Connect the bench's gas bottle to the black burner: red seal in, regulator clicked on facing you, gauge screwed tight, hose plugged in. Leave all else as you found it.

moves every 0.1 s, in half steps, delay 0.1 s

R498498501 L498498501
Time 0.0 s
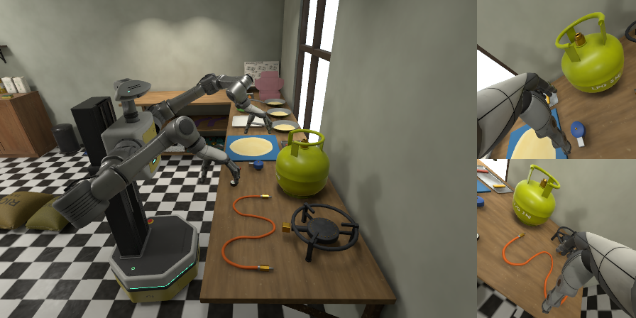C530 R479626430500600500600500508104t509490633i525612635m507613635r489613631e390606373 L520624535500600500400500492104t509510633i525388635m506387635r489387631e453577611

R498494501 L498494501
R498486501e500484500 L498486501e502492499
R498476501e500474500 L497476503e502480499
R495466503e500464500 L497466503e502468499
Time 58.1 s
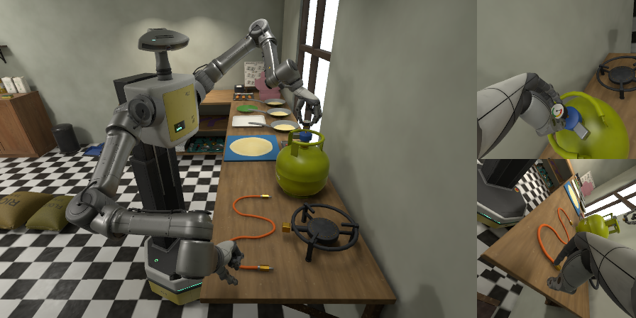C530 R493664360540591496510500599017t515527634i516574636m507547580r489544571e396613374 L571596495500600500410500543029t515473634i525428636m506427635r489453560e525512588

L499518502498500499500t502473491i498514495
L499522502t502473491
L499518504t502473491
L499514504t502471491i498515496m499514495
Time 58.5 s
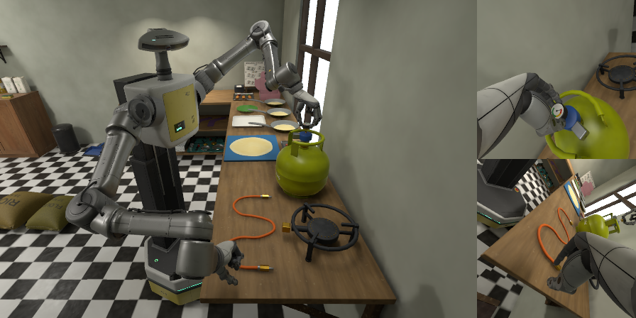C530 R493664360540591496510500599017t515527634i516574636m507547580r489544571e396613374 L572600495500600499410501543029t515473634i525428635m507427635r489453560e526514587

L498510501t503469489i498516495
L498506501t503469489m499515494
L499508504t502470490m500514494
L499506504t502471490
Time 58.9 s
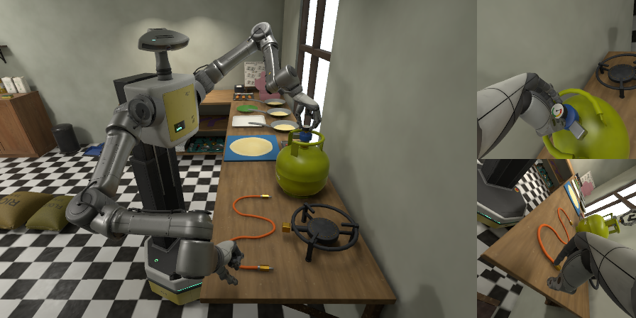C530 R493664360540591496510500599017t515527634i516574636m507547580r489544571e396613374 L572602495501600499410501543029t515473634i526428635m506427635r489453560e528516587

Lt502471491i498515496m500514495
Lt502472491
Lt502472491
L499502504500502500500t502473491m500513495
L499500504500512500500t502474492i497514496
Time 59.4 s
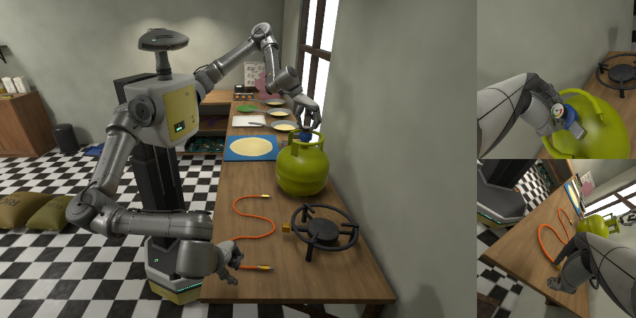C530 R493664360540591496510500599017t515527634i516574636m507547580r489544571e396613374 L572603495501600499410501544029t515473634i526428635m507427635r489453560e528516587

L499500504502526501500t502474492e498500506
L499500504501546502500t502474492
L499500504499564502500t502474492e502518530
L496500505500570500500t502474492i498514496
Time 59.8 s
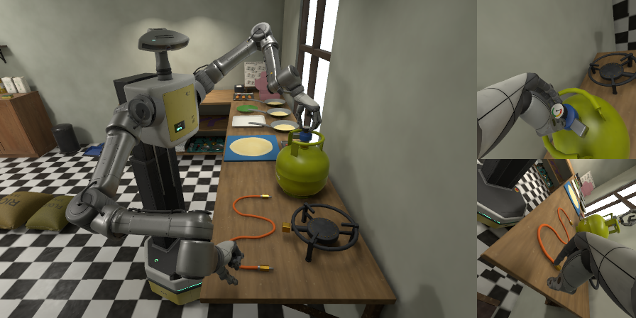C530 R493664360540591496510500599017t515527634i516574636m507547580r489544571e396613374 L572603495500600500424500565029t515473634i526428635m507427635r489453560e527518592

L498500506500568500500t502474492e502506507
L499500504500566500500t502473491e514528508
L499500504500570500500t502473491e532570521
L499500504499574502500t502472491e544602521
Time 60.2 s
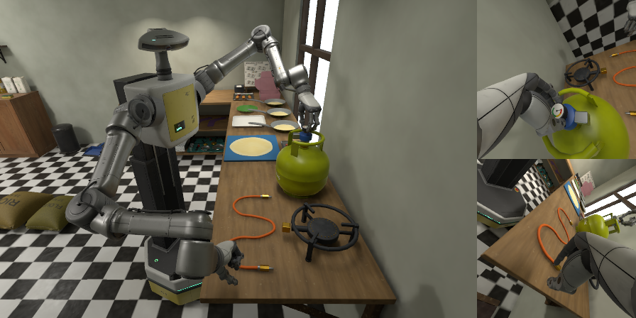C530 R493664360540591496510500599017t515527634i516574636m507547580r489544571e396613374 L572603495500600501460500591029t515473634i526428635m507427635r489453560e528520594

L500500506499580502500t502472491
L498500506499592502500t502472491
L499500504499604502500t502473491i498515495
L499500504499608502500t502473491m499514495e540562414
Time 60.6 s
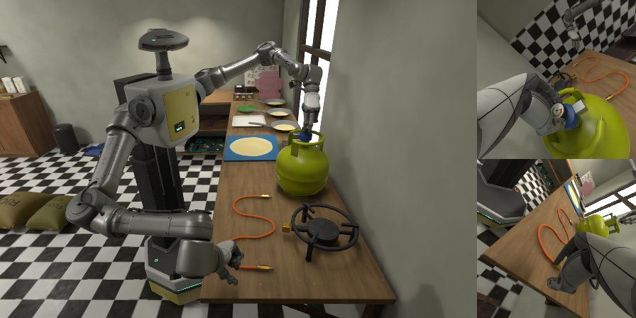C530 R493664360540591496510500599017t515527634i516574636m507547580r489544571e396613374 L572603495501600500519500598029t515472634i526427635m507426635r489453560e536539595

L499500504500608500500t502473491
L499500504502586501500t502472491i497515496
L499500504502558501500t502472491i497516496
L498500506502530501500t502472491m499515495
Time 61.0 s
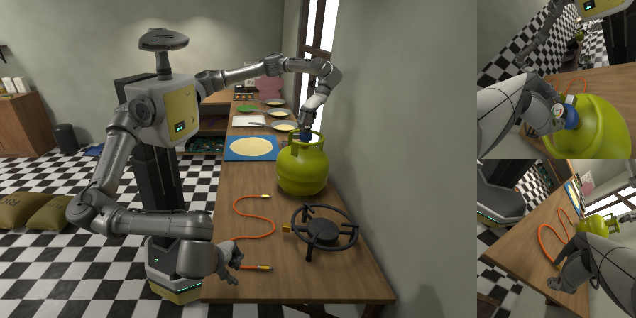C530 R494664360540591496510500599017t515527634i516574636m507547580r489544571e396613374 L572603495500600499583500556029t515472634i526428635m507426635r489453560e543550576

Lt502472491i497516495
Lt502473491i497515495m500514495
Lt502474492m500513495
L499500504502500501500t501479494i498512497m500510496
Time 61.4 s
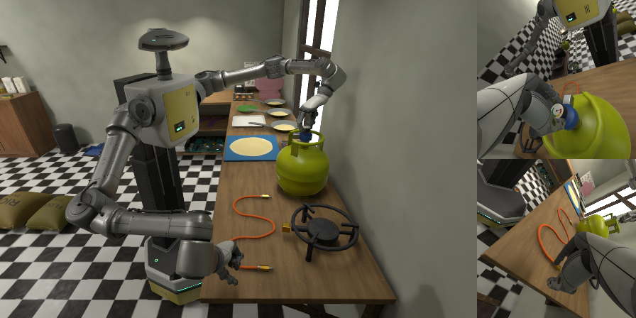C530 R493664360540591496510500599017t515527634i516574636m507547580r489544571e396613374 L572603495500600499587500549029t515473634i526428635m506427635r489453560e544551574

L499500502502506501500t500492498i500505499m500504499e500496479
L499500502502510501500t500501500i501500500m499500500
L499500502501500498500i500499500m500499500
L499500502501486498500
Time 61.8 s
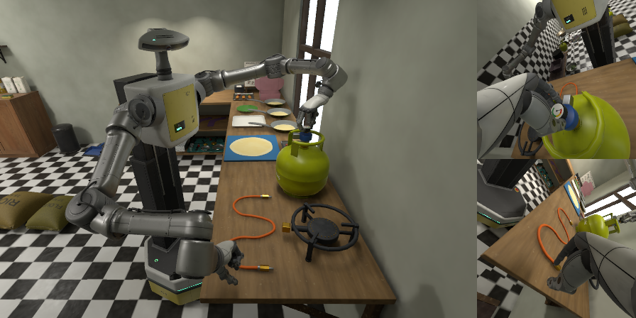C530 R493664360540591496510500599017t515527634i516574636m507547580r489544571e396613374 L572603495499600500589501545031t515474634i526427636m506426635r489453560e544550572

L499500504500466500500t500500499i499499500m500499500
L499500504500444500500t500502500i499498500m500498500
L499498504500422500500t499506500i499493500m500494500r500501503e485478570
L497498503498404499500t499505501i500493500m500494500r500501505
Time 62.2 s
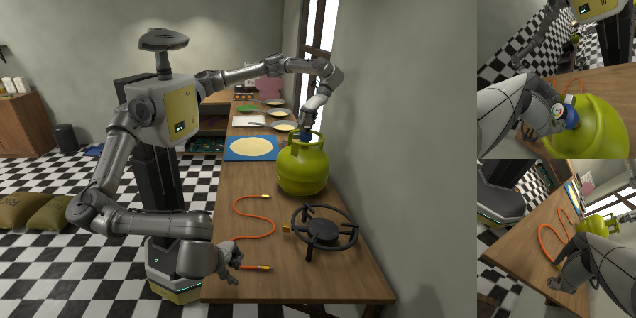C530 R494664360540591496510500599017t515527634i516574636m507547580r489544571e396613374 L572603495500600501576499566035t514475633i526424636m506424635r489453560e543549579

L496496505499396498500t500502500m501497500r500501506e467450580
L496496505499396498500i500500499r500501506
L498496501497406497500r500502505e463430537
L496498499496418499500i500501500r500502504
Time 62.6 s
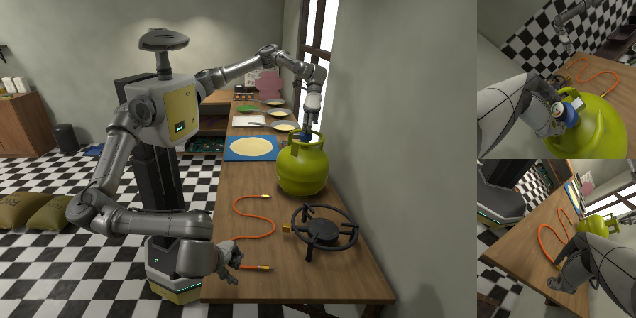C530 R493664360540591496510500599017t515527634i516574636m507547580r489544571e396613374 L572603496500600502512498599045t514479634i526418636m507419635r489455567e536538595

L498496501498424499500e469428493
L495498503499426498500e478450490
L493496502499428498500e497490497
L496498501499424498500e513522497
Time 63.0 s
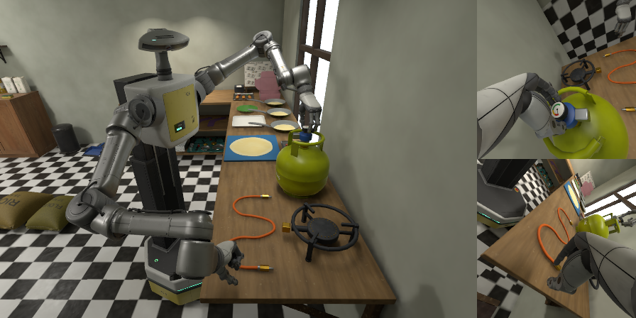C530 R493664360540591496510500599017t515527634i516574636m507547580r489544571e396613374 L572603496499600501455498589044t514479634i525419636m507419635r489457571e530524596

L499498502499412498500
L500500500499400498500
L499498498501396498500e514482419
L498496499501396498500
